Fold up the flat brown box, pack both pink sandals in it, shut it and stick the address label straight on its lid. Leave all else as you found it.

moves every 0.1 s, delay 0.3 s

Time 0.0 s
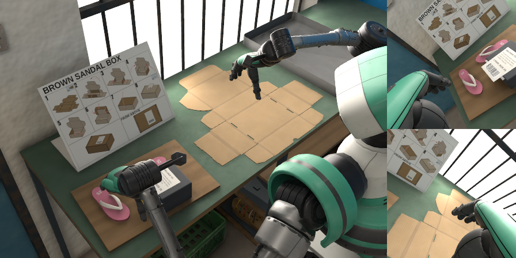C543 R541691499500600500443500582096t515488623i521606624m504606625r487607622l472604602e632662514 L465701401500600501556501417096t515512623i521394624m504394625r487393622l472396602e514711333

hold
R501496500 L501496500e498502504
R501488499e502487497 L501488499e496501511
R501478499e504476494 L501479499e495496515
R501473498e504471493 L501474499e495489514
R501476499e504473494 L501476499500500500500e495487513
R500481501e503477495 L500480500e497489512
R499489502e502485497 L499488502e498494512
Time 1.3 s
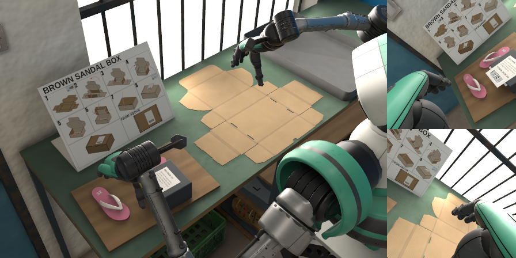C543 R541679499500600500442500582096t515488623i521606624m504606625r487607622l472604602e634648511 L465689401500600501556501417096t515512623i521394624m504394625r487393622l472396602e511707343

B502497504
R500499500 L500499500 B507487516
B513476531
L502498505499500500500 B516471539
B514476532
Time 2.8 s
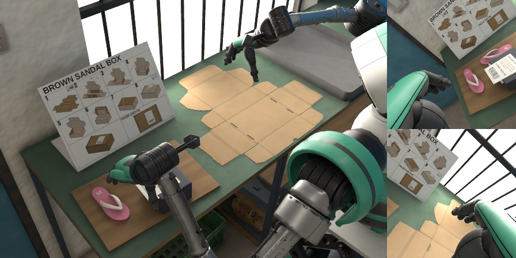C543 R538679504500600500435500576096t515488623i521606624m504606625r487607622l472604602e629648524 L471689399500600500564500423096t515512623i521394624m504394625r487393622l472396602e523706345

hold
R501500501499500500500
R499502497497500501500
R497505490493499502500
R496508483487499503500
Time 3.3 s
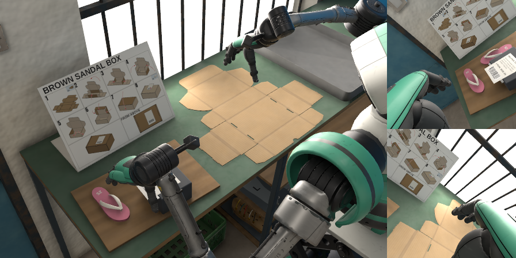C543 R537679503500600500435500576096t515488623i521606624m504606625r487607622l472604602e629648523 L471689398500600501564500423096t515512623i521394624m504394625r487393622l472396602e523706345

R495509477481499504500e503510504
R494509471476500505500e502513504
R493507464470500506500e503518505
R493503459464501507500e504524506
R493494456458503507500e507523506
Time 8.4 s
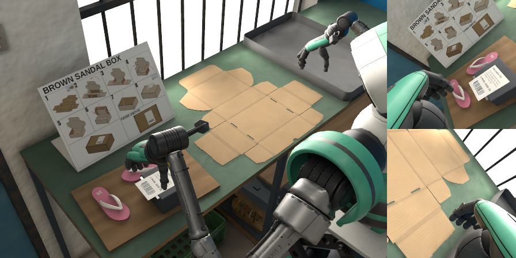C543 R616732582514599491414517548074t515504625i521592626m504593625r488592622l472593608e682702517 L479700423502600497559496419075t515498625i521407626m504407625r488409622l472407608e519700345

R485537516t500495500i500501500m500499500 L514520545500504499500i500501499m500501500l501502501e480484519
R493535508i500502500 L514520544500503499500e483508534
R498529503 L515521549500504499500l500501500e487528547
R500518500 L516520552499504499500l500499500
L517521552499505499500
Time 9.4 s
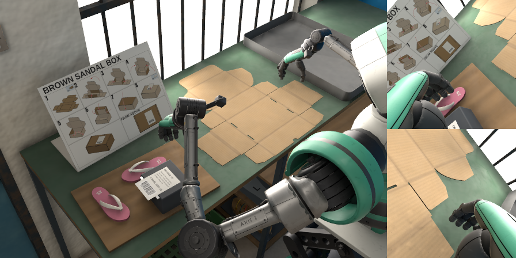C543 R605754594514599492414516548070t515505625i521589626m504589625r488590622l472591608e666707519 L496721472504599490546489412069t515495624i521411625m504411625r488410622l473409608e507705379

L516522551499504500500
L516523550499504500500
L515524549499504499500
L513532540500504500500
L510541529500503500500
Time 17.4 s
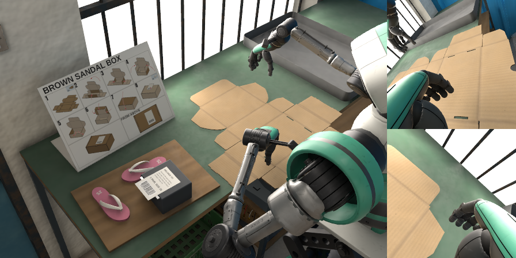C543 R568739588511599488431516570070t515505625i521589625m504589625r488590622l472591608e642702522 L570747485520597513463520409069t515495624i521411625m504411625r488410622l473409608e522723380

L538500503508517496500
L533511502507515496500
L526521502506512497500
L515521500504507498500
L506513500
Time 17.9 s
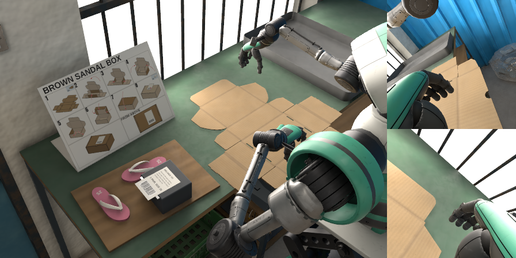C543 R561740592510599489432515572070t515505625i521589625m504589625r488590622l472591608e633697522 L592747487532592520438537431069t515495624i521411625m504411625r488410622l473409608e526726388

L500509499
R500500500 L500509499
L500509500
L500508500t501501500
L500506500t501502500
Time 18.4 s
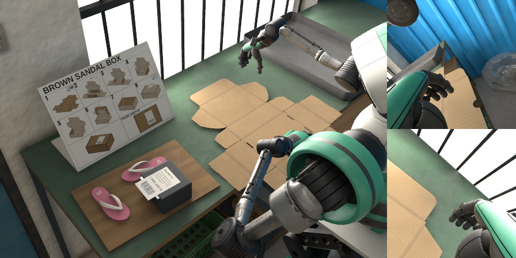C543 R561740592510599489432514572070t515505625i521589625m504589625r488590622l472591608e633697522 L597754487536591521433541438069t515495624i521411625m504411625r488410622l473409608e528728388

hold
hold
hold
Rt505502500i500504500m500501500
Rt531520499i501516497m500511501r500504500l500501500
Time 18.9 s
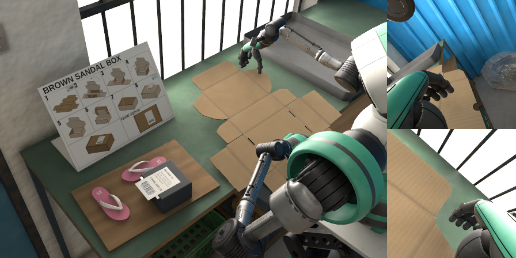C543 R561740592510599489432515572070t515505625i521589625m504589625r488590622l472591608e633697522 L597757487536591521433541438069t515495624i521411625m504411625r488410622l473409608e528728388

Rt552545486i503529491m500531498r499516498l498505498
Rt548566468i504541479m500545489r497532493l493518490
Rt515573455i504533479m500543481r495546479l490526483
Rt487557462i502518487m500530480r496535479l490525479 Lt500503501
Ri501509491m500514488r498517486
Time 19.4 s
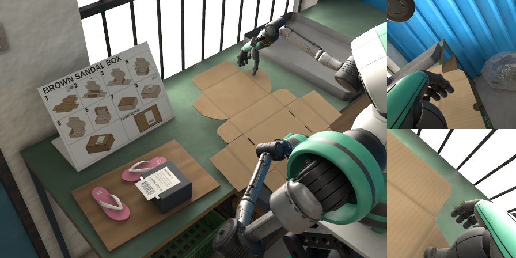C543 R561740592510599489432515572063t560535618i523613619m504613625r487602621l471594608e633697522 L597757487536591521433541438069t515495624i521411625m504411625r488410622l473409608e528728388

Rt490509494i500502498m501505496l497509490
Rt498501500i499485509m501491507r500497503l499503497
Rt503496503i498460513m501466516r502480513l501492505 Lt500502499
Rt504495505i498451504m500448510r503457513l505471513
Rt504495504i498461494m500453499r503449502l507456506
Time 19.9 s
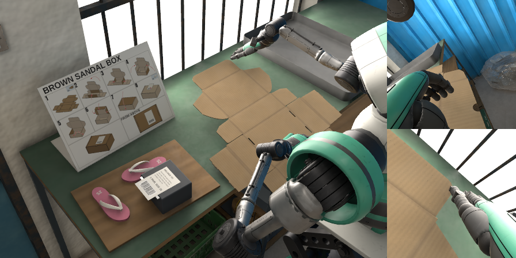C543 R561740592510599489432515572028t558603574i526641600m504651604r483643600l460621588e633697522 L597757487536591521434541438070t515496625i521411625m504411625r488410622l473409608e528728387

Rt504496503i499482494m500472494r502460493l506461496
Ri500493497
Rm500494497
Rl500498499
Rt519476510
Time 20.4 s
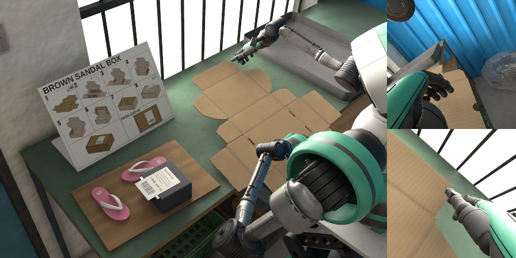C543 R561740592510599489432515572000t563597579i523583606m505590614r486585609l468577595e633697522 L597757487536591521434541438070t515496624i521411625m504411625r488410622l473409608e528728387

Rt522472509
Rt519470509 Lt499502499
Rt513471506
Rt511475502 Lt499502500
Rt509474502
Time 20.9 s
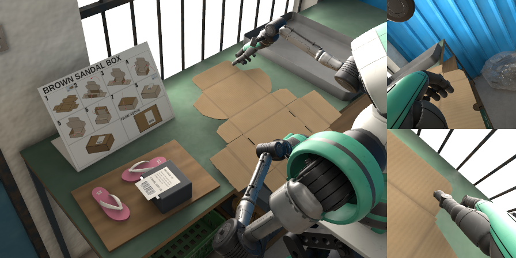C543 R561740592510599489432515572000t580578588i523581605m505584611r487578606l468569591e633697522 L597757487536591521434541438070t515496624i521411625m504411625r488410622l473409608e528728387

Rt506473500
Rt503471500
Rt499470500
Rt500475498
Rt500477496
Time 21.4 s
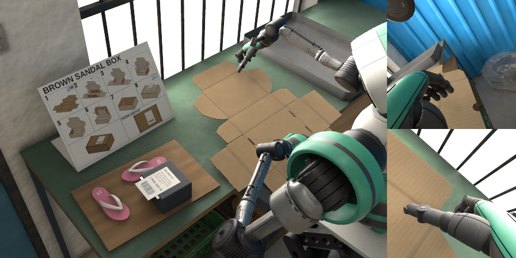C543 R561740592510599489432514572037t598531593i523581605m505584611r487578606l468569591e633697522 L597757487536591521434541438070t515496624i521411625m504411625r488410622l473409608e528728387

Rt498475494
Rt493473494 Lt498501500
R500505498t490480499
R500515494t490488503
R502522491t491495505
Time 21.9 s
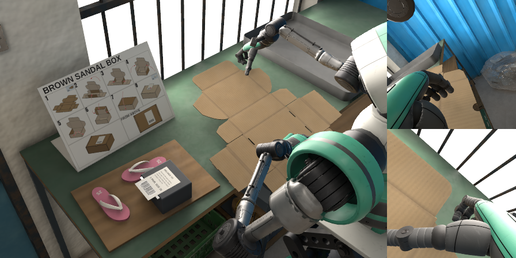C543 R561740592510599489432514572078t597489589i523581605m505584611r487578606l468569591e633697522 L597757487536591521434541438070t515496624i521411625m504411625r488410622l473409608e528728387

R507521488t489495506
R512514485t484494508
R517507482t481495510
R515499483t480497510
R509492489500500500500t481498508
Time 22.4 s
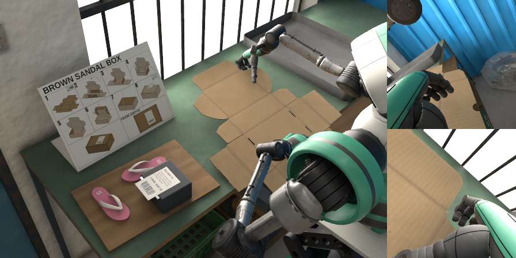C543 R563748588510599490432514572096t580472595i523581605m505584611r487578606l468569591e639704519 L597757487536591521434541438069t515496625i521411625m504411625r488410622l473409608e528728387

R503491496t483498506 L498491503500500502500
R500495499t482499505 L494476510499500505500
R500498500t481498503 L489471516498500509500t500500499
Rt482498502 L483481518496499514500t501499500
Rt482500501 L480494518495499518500
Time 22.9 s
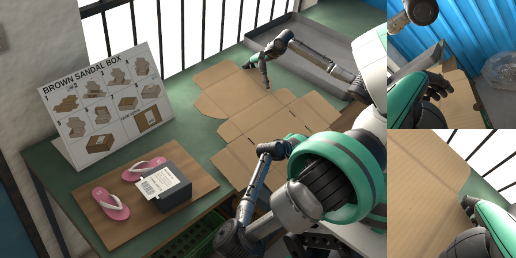C543 R568746583510599490432514572096t551469609i523581605m505584611r487578606l468569591e646708519 L597757488535591521433540438070t514496624i521411625m504411625r488410622l473409608e528728388

Rt484500501 L478499518495499519500
L477500519495499518500
L477500518495499518500
L478500518496499519500
L478500518496499519500
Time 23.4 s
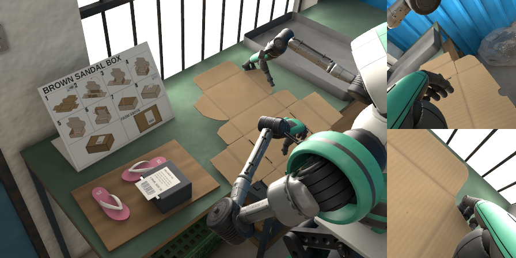C543 R568746583510599490432514572096t520472616i524581605m505584611r487578606l468569591e646708519 L587750497509599515426516435069t514496624i521411625m504411625r488410622l473409608e524722405

L479505517499499518500
L482511516504499517500
L488515511506500513500
L494513505505500508500
L497512500
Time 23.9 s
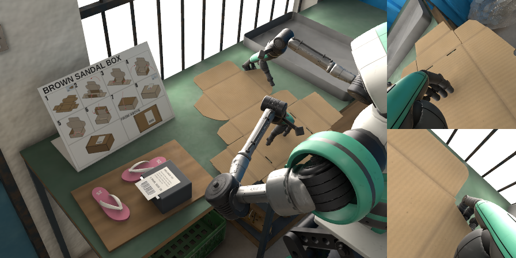C543 R568746583510599490432514572094t518474617i524581605m505584611r487578606l468569591e646708519 L576751505480598509426491433069t514496624i521411625m504411625r488410622l473409608e524717416

L499513499502500502500
L499512499501500502500
Li501498501
hold
hold
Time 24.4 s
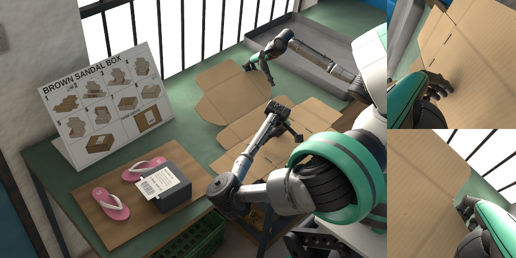C543 R568746582510599490432514572095t518473617i524581606m505584611r487578606l468569591e646708519 L573755509468593517427488432069t515496624i520412625m504411625r488410622l473409608e525717416

R504493498503495504500 L497510499500499504500i502496501
R509485493506491507500 L498510498502499506500i503495501
R515473488507491508500 L498510497503499507500
R517466484505492506500 L498511498503499507500i502494500
R519463481503493504500 L498511498503499507500e500502498
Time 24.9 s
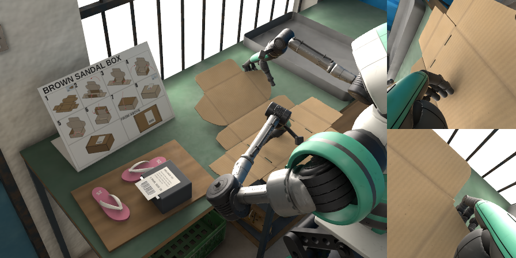C543 R569744582507600493429510569096t518473617i524582606m505584611r487578606l468569591e651709518 L573755509467592521427489432068t515496624i520414626m504411625r488410622l473409608e525718414

R521465479500493501500 L498511498503499508500i502493499
R524468477499492500500 L498511499503499508500
R526471475499490500500e531490500 L498511499503499507500i503493499
R528475473499486500500 L498510499503499507500i503492500
R530479473499483499500 L498510499503499507500
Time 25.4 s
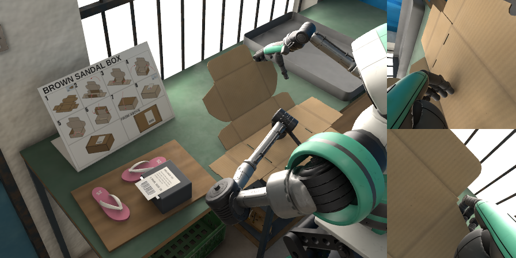C543 R578727573500600501420499560096t518472616i523582606m505584611r487578606l468569591e667709518 L574755508459586530429490431068t515496624i520413626m504411625r488410622l473409608e524719412

R531483472498481499500 L498510499503499507500i503492500
R532487471498480499500 L498510499503499507500i503491500
R533493469499479500500 L498510499503499507500
R534498469499479500500 L498510499503499507500i504491499
R533504469498480500500e528503479 L498510500501499505500i504491499
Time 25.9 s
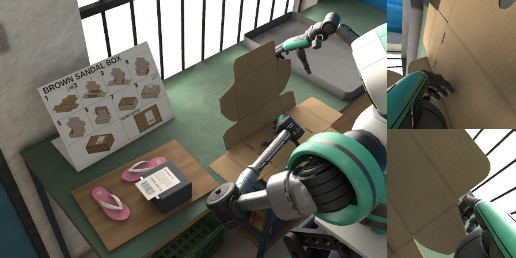C543 R593715558500600501407500536096t518472616i523582606m505584611r487578606l468569591e684704515 L574756508452579538430491430069t515496624i520412625m504411625r488410622l473409608e525721409

R532508470498480499500e521510477
R531515471499480499500
R529518473499481499500 Li505491500
R523518478498485499500
R516514486498489499500
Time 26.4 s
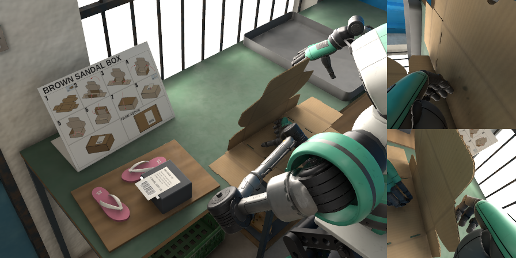C543 R608715543499600501400499505096t518472616i523582605m505584611r487578606l468569591e696704506 L574756507447573543430492429069t515496624i520411625m504411625r488410622l473409608e525722408

R508509494
Li506491499
hold
hold
R500501502500500500500
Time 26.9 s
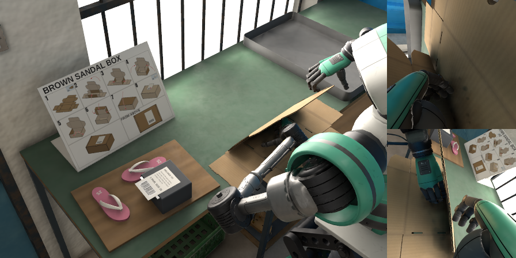C543 R618722532500600500402500482096t517472616i523581605m505584611r487578606l468569591e701710496 L574756507447573543430492429069t515496624i520411626m504411625r488410622l473409608e525722408

hold
Li506490499
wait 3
R499501503
R499502504
hold
Li506490498
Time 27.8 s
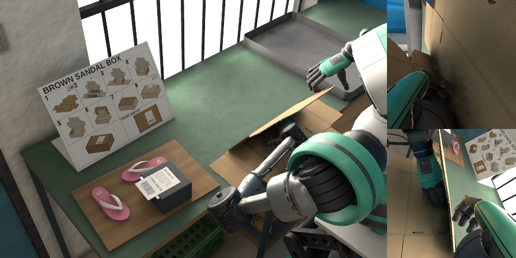C543 R618722532500600500402500482096t517472616i523581605m505584611r487578606l468569591e701710495 L574756507447573543430492429069t515496624i521411626m504411625r488410622l473409608e525722408

hold
hold
hold
R498499504500501500500 Li506490500
R488492514500507500500
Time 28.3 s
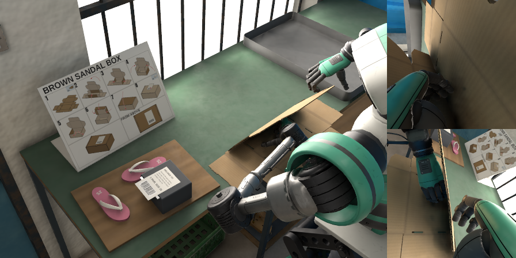C543 R618722533500600500402500482096t517471616i523581605m505584611r487578606l468569591e701710496 L574756508447573543430492429070t515496624i521410624m504411625r488410622l473409608e525722408

R477484525500514500500 Li506491500
R471482532500519500500
R470485533500520500500
R469491533500520500500
R468495533500520501500
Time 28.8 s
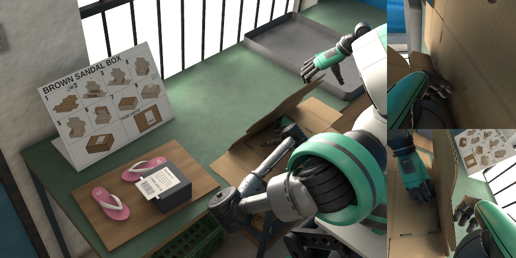C543 R612718539500600500400500494096t517471616i523581605m505584611r487578606l468569591e699707501 L574756507447573543431492429070t515496624i521411625m504411625r488410622l473409608e525722408

R467501534500520501500
R466506533501520501500
R466511533501520501500 L497509501494499499500i506490500
R467516532501519501500 L497509502492499497500
R467522532501519501500 L496509502490499495500
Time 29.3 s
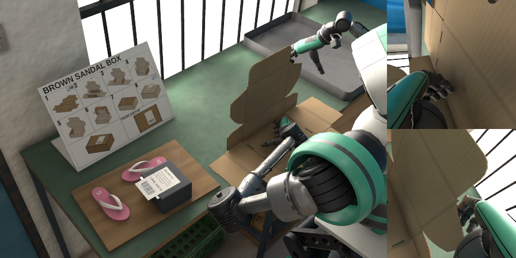C543 R595715556501600499405501532096t517471616i523581605m505584611r487578606l468569591e686701515 L574756507447573543430492429069t515496624i521411625m504411625r488410622l473409608e525722408

R467526532501517500500 L496509502490499495500
R472527528501512500500 L496510502489499495500
R478524523501507500500 L497510502489499496500
R481514521501504501500 L497510502489499496500i506490498
R481502521 L497510502490499495500
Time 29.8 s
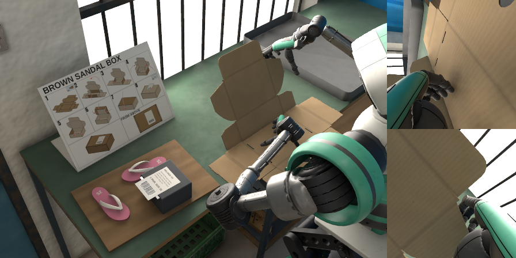C543 R580725571501600499419501558096t517471616i524581605m505584611r487578606l468569591e668706519 L573755508454582535430491430070t515496624i521411626m504411625r488410622l473409608e524720410

R482489521501501501500 L497510501490500495500i505491498
R487481519 L498510501490500495500
R509475518502498503500 L498510501489500496500
R533471516504494506500 L499510500489499496500
R549470516506492509500 L499510500489499496500
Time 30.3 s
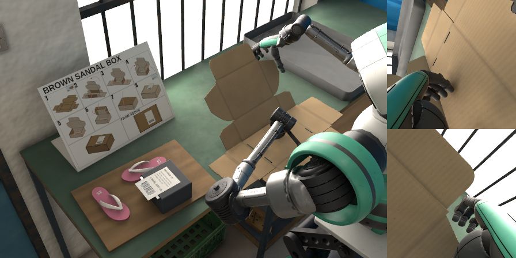C543 R571726580500600500421500561096t517471616i524581605m505584611r487578606l468569591e658705521 L572755509462589526428490431070t515496624i522410625m504411625r488410622l473409608e524719413

R550473513506490510500 L500510500490500495500i504493500
R547486503505488511500 L499510500490500495500
R542501491504486512500 L499510500490500495500
R535516478503485512500e545516471 L499510500490500496500i505493500
R530526471502485512500e537523465 L499510500490500496500e502495510
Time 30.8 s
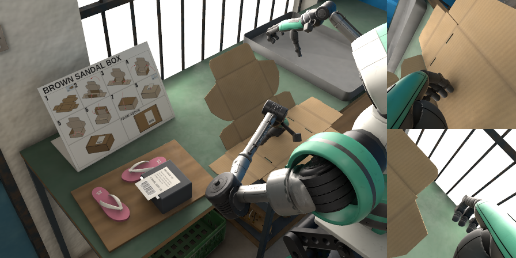C543 R589712587487599508415485550096t517471616i524581605m505584611r487578606l468569591e670701521 L572755509472595515427489432070t515496624i521410625m504411625r488410622l473409608e524717416

R527532467502484513500e528529460 L500511499489500495500
R526534467502484513500 L500511499490501496500i504493500
R526535467502484513500 L501510498492501498500i503494500
R526534466502484512500
R526534466502484512500 Li503494500
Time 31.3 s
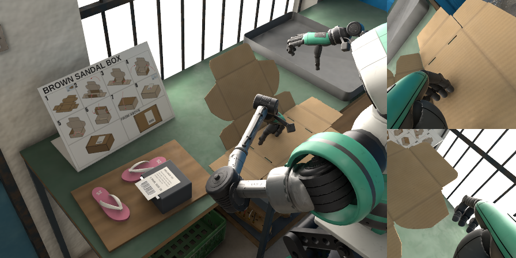C543 R604721575463593508411462526096t517471616i524581605m505584611r487578606l468569591e690710506 L571756510482598502426488433070t515496624i522410625m504411625r488410622l473409608e525715419

R524532469502485512500
R515522480501490508500
R506510492 Li503494500
hold
R500502500 Li503495500
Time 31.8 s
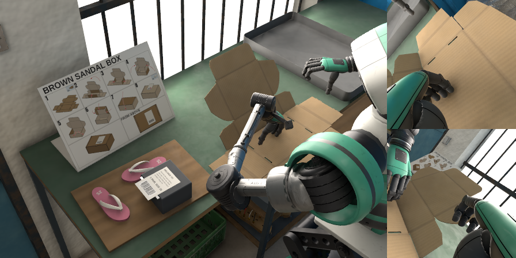C543 R617737557442582501418442500096t517471615i524581605m505584611r487578606l468569591e693724484 L571755510484599500426488434070t515496624i521410625m504411625r488410622l473409608e525715421

hold
hold
R500501500
R500501500
R500501500
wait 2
Rt500498499i499500502l499499500 Li503495500
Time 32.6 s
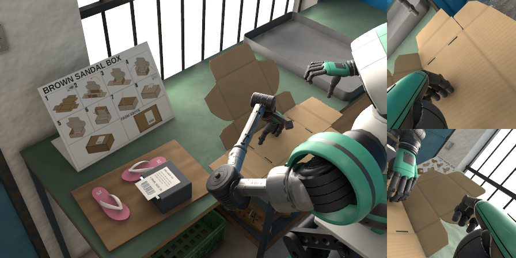C543 R617738556443582500418443499096t517471615i524581605m505584611r487578606l468569591e693724484 L571755510484599500426488434070t515496624i521410626m504411625r488410622l473409608e525715421

Rt499502501i499505511m500503503r500501501
Rt498508504i498516518m500509509r500508508l501504506 Li503496500
Rt498513506i499526513m499515511r501518513l503516513
Rt499514506i499516506m499514509r501520512l502528511
Rr501515506l501528503
Rm500506502l502516499 Li503496499
Rr500505500l504504499
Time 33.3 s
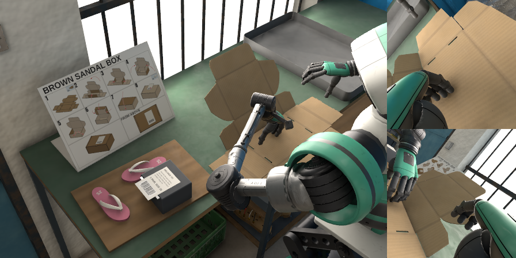C543 R617738556443582500418443499096t516484622i522607624m504600623r487597620l469587605e693724484 L572755510484599500426488434070t515496624i521410626m504411625r488410622l473409608e525715421

Rl503501499
R503501489499499502500t499505501i500495501m500492500r500493500l501498501
R508502469499498506500t499511501i500489501m500488500r500487500l500496502
R512503453499498509500t500512501i500487501m500488500r500487500l500495503 L501510496i503496501
R513503447499498510500t500504501i500499500m500499500r500496500
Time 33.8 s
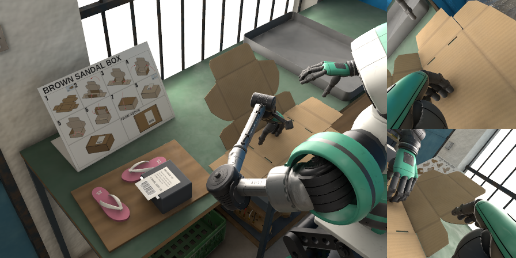C543 R617738555442581499419442499096t515489624i521604625m504604625r487604621l473600604e694725483 L572756510484599499426488434070t515496624i521410625m504411625r488410622l473409608e525715421

R512503447499497510500t500515501i500494501m500496500r500496500l500495502
R512504448499497510500t500503500i500497500m500495500l500498501
R512504448499497510500t500500499i500498499m500495500r500498500l500498501e500498447 Li504497500
R513503447499497510500t500497499i500499499e501493447
R512504447499497510500t500507500i500498500m500498500e510483452
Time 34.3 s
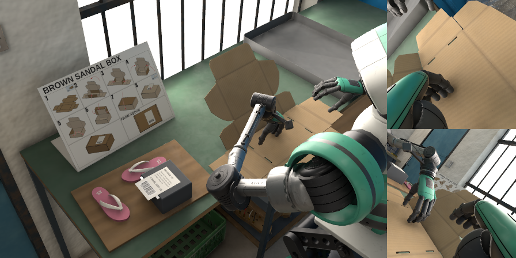C543 R622739529430571497429430497069t515507625i521591626m504591625r488590621l473593608e695729456 L572755510484599500426488434070t515496624i521410625m504411625r488410622l473409608e525715421

R511507448498497510500t501520499i499491500m500494499l500499500e519473458
R504517454498497508500t500499500i500499500m500501500e521471470
R494531465499498505500i500502500m500502500e515480486
R486543475e507492497
R483547481e497503500 Li503498500
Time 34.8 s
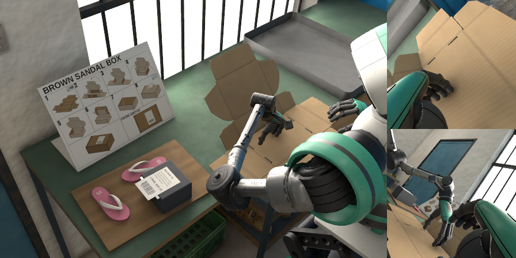C543 R627742503419559493441419495056t515515625i521585625m504586625r488590621l473591608e700720433 L571756510484599500426488434070t515496624i521410625m504411625r488410622l473409608e525715421

R479540493
R471527511 Li503498501
R474509518
R488494510
R501484499
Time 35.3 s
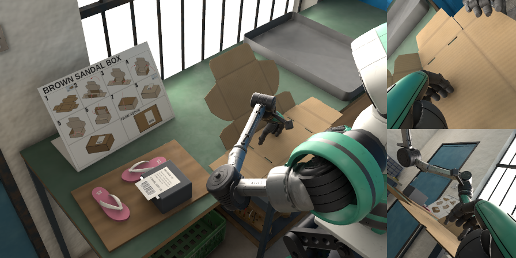C543 R617761497418557492443418495069t515505625i521589626m504589625r488590621l473591608e698723435 L572756510484599500426488434070t515496624i521410625m504411625r488410622l473409608e525715421

R503480496500500499500
R501479498500501497500
R499479499500501496500t499502500
R497478501501501495500 Li503498500
R495479504501501495500
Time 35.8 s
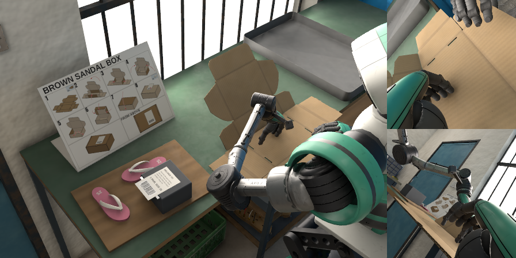C543 R615755498419559493441419495071t516503625i521589626m504589625r488590621l473591608e699722435 L572755510484599500426488434070t515496624i521411626m504411625r488410622l473409608e525714421

R493480506501502494500t498504500
R491482508500502494500t498505500 Li504498499
R490483509500502494500t497505500
R489484510501501494500t497505500
R489486511501501495500t497505500
